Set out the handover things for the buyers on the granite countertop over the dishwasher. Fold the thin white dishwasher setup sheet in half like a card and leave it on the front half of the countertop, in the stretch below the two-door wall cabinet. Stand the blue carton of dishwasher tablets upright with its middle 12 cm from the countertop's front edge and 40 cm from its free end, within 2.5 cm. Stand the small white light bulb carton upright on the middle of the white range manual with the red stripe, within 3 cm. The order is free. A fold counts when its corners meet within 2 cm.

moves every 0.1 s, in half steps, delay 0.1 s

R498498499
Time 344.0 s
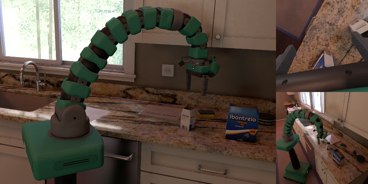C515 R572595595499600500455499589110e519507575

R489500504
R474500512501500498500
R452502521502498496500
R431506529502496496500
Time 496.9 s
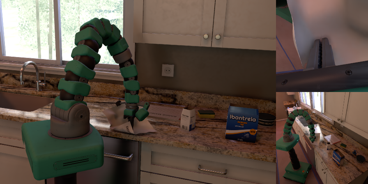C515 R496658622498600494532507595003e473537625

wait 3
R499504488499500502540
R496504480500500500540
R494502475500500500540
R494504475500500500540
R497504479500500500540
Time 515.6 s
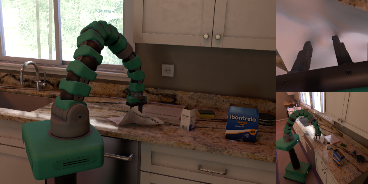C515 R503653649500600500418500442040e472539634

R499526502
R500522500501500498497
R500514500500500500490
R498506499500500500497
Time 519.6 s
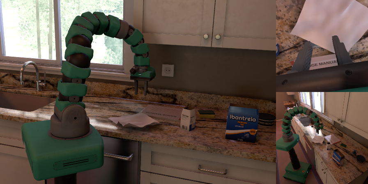C515 R509612644500600500409500541040e461517621

R500494496499536502500
R500496496497536501500
R500496496497538501500
R500496496499538502500
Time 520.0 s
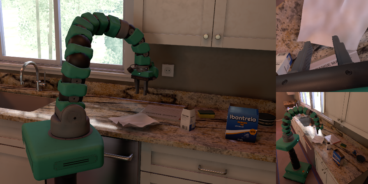C515 R509612643499600499423500564040e461518621

R501496494498536504500
R501496494498536504500
R500496496499538502500e502508501
R500496496499538502500
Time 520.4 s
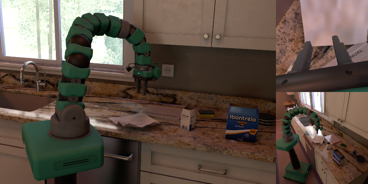C515 R509611642497600499445499583040e462519621

R500498496497536501500
R500498496496536503500
R500496496499538502500e513492495
R502496496499536502500
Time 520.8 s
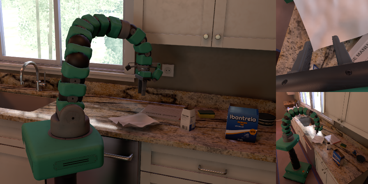C515 R510611641495600499470500595040e463519620

R500496496499532502500
R500496496499528502500
R499496497499522502500
R500498500499516502500
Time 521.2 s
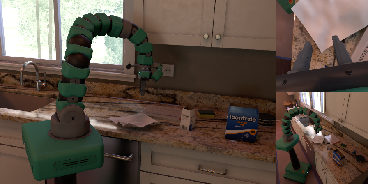C515 R510611641493600499492500600040e464518620

R500498500500508500500
hold
hold
hold
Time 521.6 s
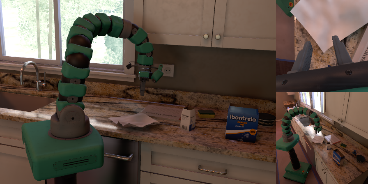C515 R510611641493600499495500600040e465518619

R500502500501494498500
R503508499503488495500
R506516501506480492500
R511522501508474488500
R513526504509470486500
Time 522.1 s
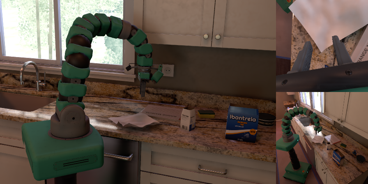C515 R511614641497600502484498599040e463519620

R512526503510468485500
R513528502510466485500
R513526504512466484500
R515528505512466484500
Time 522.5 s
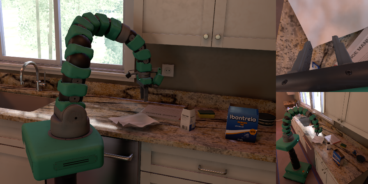C515 R514620641506599509460494591040e464520619

R513528506510466483500
R512528503510466485500
R513526504510466485500
R513528504510466483500
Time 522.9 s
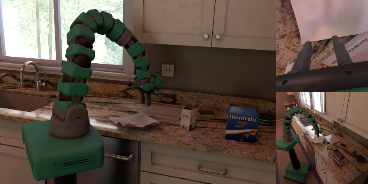C515 R517627642512597520437492578040e471518615

R512528503510466483500
R513526502510466483500
R513528502510466485500
R513532502510468485500
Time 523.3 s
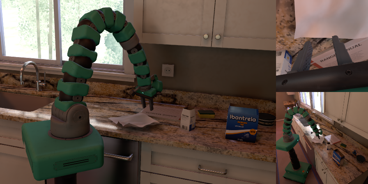C515 R519633643516594529421495561040e483519607

R512534503511468486500
R511542501511470487500
R510550498511472490500
R507556499510474494500
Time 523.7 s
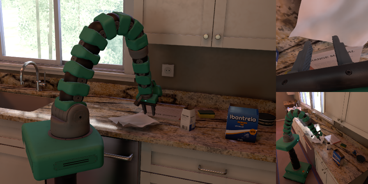C515 R521643644516590541407500537040e505531590

R505556498509476495500
R501548498506484496500
R502536496
R499528497
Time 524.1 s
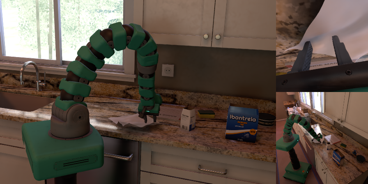C515 R522654644512587548403501523040e516545582

R501522498
R499510497
R500508500500500500500
hold
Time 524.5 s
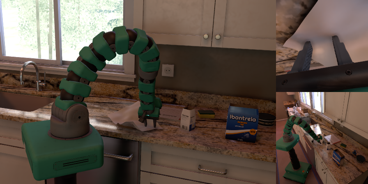C515 R522657644512586549403500523040e517548581

hold
hold
hold
hold
